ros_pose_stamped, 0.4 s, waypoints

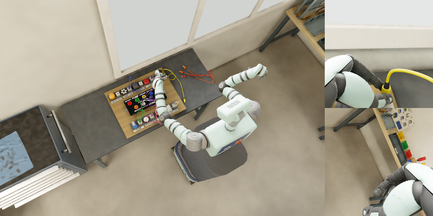R 270 -520 1059, -25 -4 -97, 17 -99 0, 11, tips 13 23 104, 13 55 105, 5 37 62. L 724 93 883, 17 -73 -66, -98 -20 -2, 1, tips 14 -30 104, 13 -49 106, 5 -38 53. Base. Camera -61 668 2694, 26 -22 -94, -47 -88 7
right_pose: {position: {x: 0.2698, y: -0.5200, z: 1.0587}, orientation: {x: 0.988, y: 0.082, z: -0.129, w: 0.011}}
right_gripper: {position: 0.0106}
right_thumb: {thumb_x: 0.0130, thumb_y: 0.0227, thumb_z: 0.1042}
right_index: {index_x: 0.0131, index_y: 0.0553, index_z: 0.1049}
right_middle: {middle_x: 0.0055, middle_y: 0.0365, middle_z: 0.0622}
left_pose: {position: {x: 0.7239, y: 0.0930, z: 0.8833}, orientation: {x: 0.704, y: -0.579, z: 0.325, w: 0.250}}
left_gripper: {position: 0.0009}
left_thumb: {thumb_x: 0.0135, thumb_y: -0.0301, thumb_z: 0.1041}
left_index: {index_x: 0.0135, index_y: -0.0490, index_z: 0.1064}
left_middle: {middle_x: 0.0052, middle_y: -0.0381, middle_z: 0.0527}
base: {forward: 0.0000, left: 0.0000, turn_left: 0.000}

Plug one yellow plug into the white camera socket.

right_pose: {position: {x: 0.2697, y: -0.5200, z: 1.0588}, orientation: {x: 0.988, y: 0.083, z: -0.129, w: 0.010}}
right_thumb: {thumb_x: 0.0127, thumb_y: 0.0229, thumb_z: 0.1040}
right_index: {index_x: 0.0126, index_y: 0.0559, index_z: 0.1047}
right_middle: {middle_x: 0.0055, middle_y: 0.0366, middle_z: 0.0622}
left_pose: {position: {x: 0.7218, y: 0.0942, z: 0.8759}, orientation: {x: 0.705, y: -0.579, z: 0.324, w: 0.250}}
left_gripper: {position: 0.0000}
left_thumb: {thumb_x: 0.0167, thumb_y: -0.0533, thumb_z: 0.0941}
left_index: {index_x: 0.0181, index_y: -0.0236, index_z: 0.0946}
base: {forward: 0.0000, left: 0.0001, turn_left: 0.000}
